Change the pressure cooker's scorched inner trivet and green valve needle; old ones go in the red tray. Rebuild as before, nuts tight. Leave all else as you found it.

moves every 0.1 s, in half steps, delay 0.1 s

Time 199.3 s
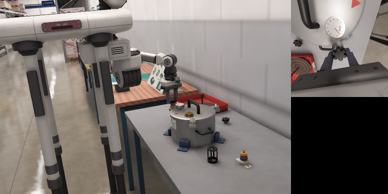C518 R526629613500600500415500447039e443556647

hold
hold
R502500501500550500500
R502500501500598500500
R500500500500616500500e501524504
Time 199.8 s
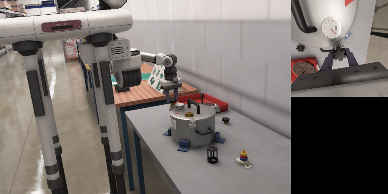C518 R526629613500600500405500469038e443557647

R500500500500618500500
R500500500500618500500
R500500500500616500500
R500500500500616500500
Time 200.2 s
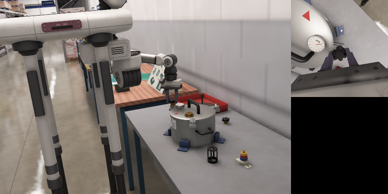C518 R526629613499600500415500552038e443561648

R500500500498618499500
R500500500498618499500e499524502
R500500500498618499500
R500500500498618499500
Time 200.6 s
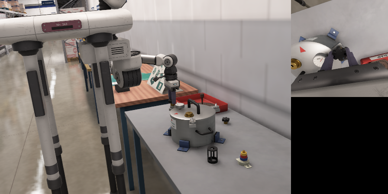C518 R526629613500600500496500600038e443565649

R500500500498618499500
R500500500498616499500
R500500500498616499500
R500500500498618501500
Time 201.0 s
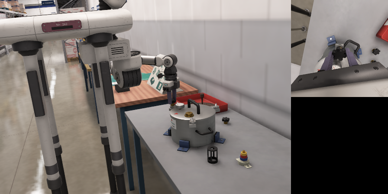C518 R526629613500600501566500575038e442567649

R500500500499618502500e503518503
R499500502499618502500
R499500502499618502500
R499500502499618502500
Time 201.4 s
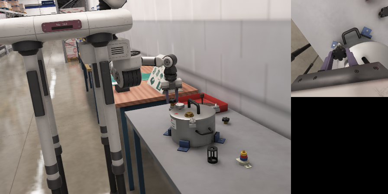C518 R526629613500600501600500497038e442571649

R499500502499616502500
R500500500499616502500
R500500500499618502500
R502500501499618502500e505514504
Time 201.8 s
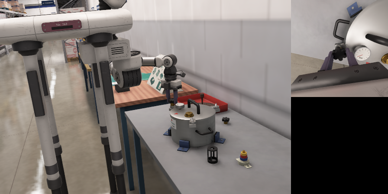C518 R526629613500600500553500415038e442573649

R502500501500610500512
R502500501500570500500
hold
R500500500
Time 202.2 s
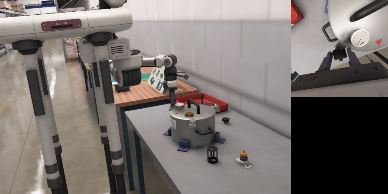C518 R526629613500600500503500400050e443575649

R498500499500492500500
R498500499500452500500
R500500500500408500500
R500500500499386502500
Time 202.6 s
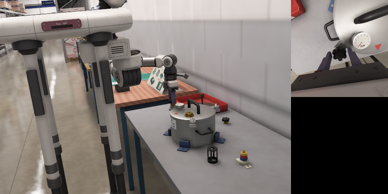C518 R526629613500600500537500407050e442574649

R500500500499384502500
R500500500502384501500
R500500500502382501500e502498501
R500500500500382500500
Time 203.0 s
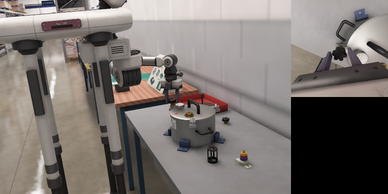C518 R526629613499600501591501458050e443571650

R500500500500382500500
R500500500500382500500
R500500500500384500500
R500500500500384500500
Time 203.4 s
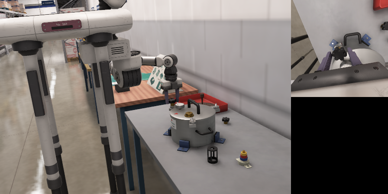C518 R526629613499600500585501553050e443569649

R500500500500382500500
R500500500500382500500
R500500500502382501500e498488499
R500500500502384501500
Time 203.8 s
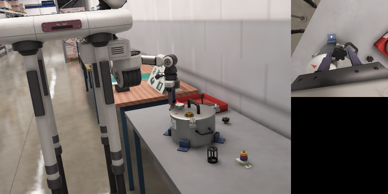C518 R526629613499600500525501597050e443567649

R500500500500384500500
R500500500500382500500
R500500500500382500500e501492498
R500500500502384501500
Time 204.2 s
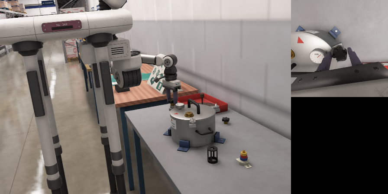C518 R526629613500600500442500581050e442563649

R500500500502384501500
R500500500500382500500
R500500500500382500500
R499500502500382500500e501486496
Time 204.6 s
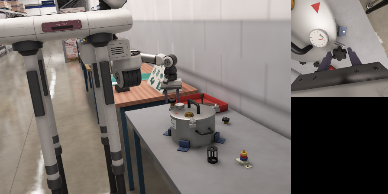C518 R526629613500600500400500497050e443559648

R500500500500390500460
R500500500500432500460
R500498500500476500460
hold
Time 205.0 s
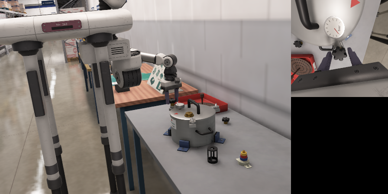C518 R526629613500600500415500447040e443557647

R502500501500500500460
hold
hold
hold
R500500500500548500500
